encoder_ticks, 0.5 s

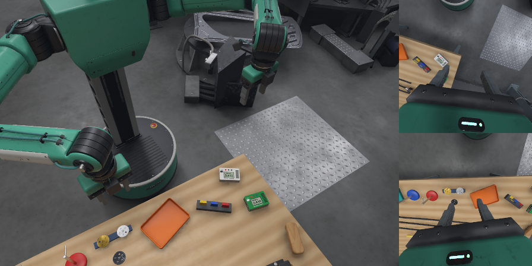R joints 94 41 -85 85 92 -97 43, 666 -257 208, 1 0 -100, -3 100 0, 55. L joints 107 42 -95 86 102 -97 47, 646 255 276, -1 0 -100, -3 100 0, 78. Torso joints 637. Camera 1021 -269 854, -48 39 -79, 60 80 4
3115,2517,1079,3019,3094,945,2533,55,3265,2521,968,3030,3213,942,2578,78,637

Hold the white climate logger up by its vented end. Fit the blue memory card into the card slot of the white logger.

3074,2383,1079,2924,3043,1046,2348,40,3175,2424,952,2884,3235,996,2766,78,638
